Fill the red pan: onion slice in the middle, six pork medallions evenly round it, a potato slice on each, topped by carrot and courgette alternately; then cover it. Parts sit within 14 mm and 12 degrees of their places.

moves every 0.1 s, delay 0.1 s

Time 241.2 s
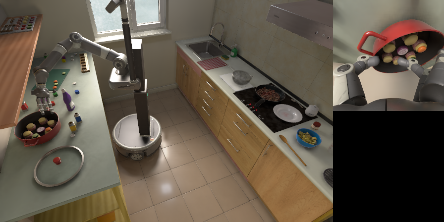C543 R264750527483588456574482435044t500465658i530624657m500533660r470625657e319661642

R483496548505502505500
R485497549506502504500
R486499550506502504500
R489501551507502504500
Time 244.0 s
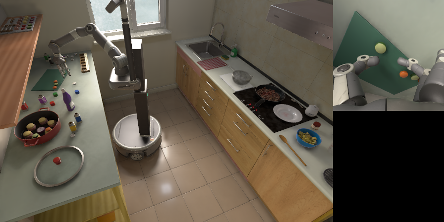C543 R236764682492600498567504426045t500465658i530624657m500533660r470625657e335664696

R497510511502500495500
R499513503502500496500
R500515500501500497500
R500509500
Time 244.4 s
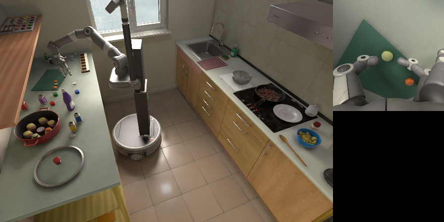C543 R235769686499600500568500426045t500465658i530624657m500533660r470625657e330670694

hold
hold
R500500499
hold
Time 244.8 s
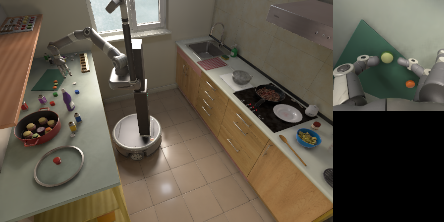C543 R235771686500600500568500426045t500465658i530624657m500533660r470625657e329672693

hold
R500503500
R499507500
R498510500
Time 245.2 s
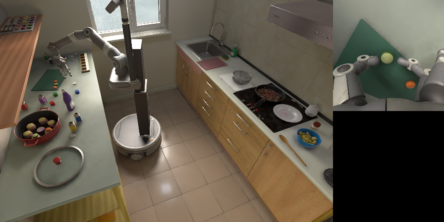C543 R235772686500600500568500426045t500465658i530624657m500533660r470625657e329672693

R499509500
R500505500
R500502500
hold
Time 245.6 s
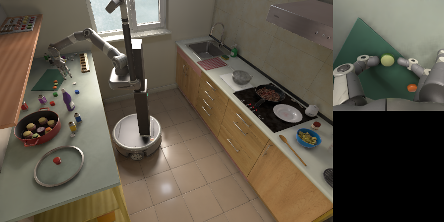C543 R234775686500600500568500426044t500465658i530624657m500533660r470625657e328674694

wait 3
Rt500507500m500495500
Rt500512500m500488500
Rm500488500
Rt500501500i500499501m500499500
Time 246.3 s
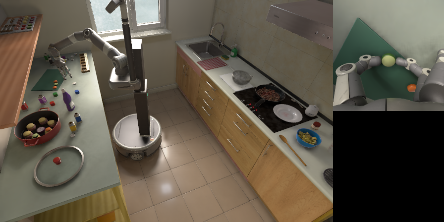C543 R234775686500600500568500426032t500472658i530624657m500527660r470625657e328674693

Rt500499499i500494505m500499498r500496503
Ri500493506r500493506
R500500500t500502499i500492506m500496499r500493506
R500498500t500503499i500492506r500492506
